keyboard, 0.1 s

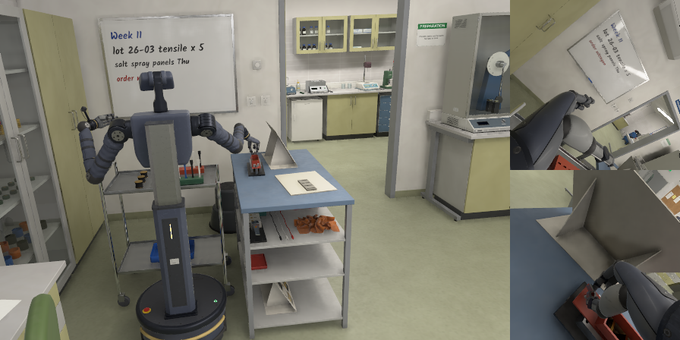R -33 722 2624, 2 100 -1, 94 -2 35, 5, tips 15 33 124, 16 60 126, 7 45 62, -10 43 56, -22 41 51. L -895 381 2373, 86 -8 50, 50 -4 -87, 96, tips 15 12 123, 21 -106 124, 4 -106 125, -13 -107 122, -28 -104 102. Base. Camera 1661, -1 31 95, 100 4 0

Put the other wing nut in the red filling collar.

R> f2 x5
